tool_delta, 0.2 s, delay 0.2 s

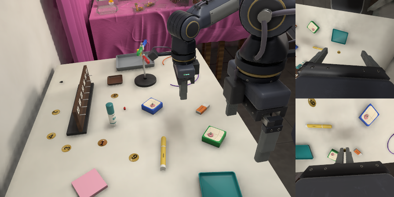R 75 463 634, 0 100 -1, -5 1 100, 7. L 152 329 327, 0 100 0, 14 0 -99, 110. Base. Camera 598, -5 59 80, 100 8 0

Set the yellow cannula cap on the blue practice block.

R562565513499501513498 L500500500 B500500500
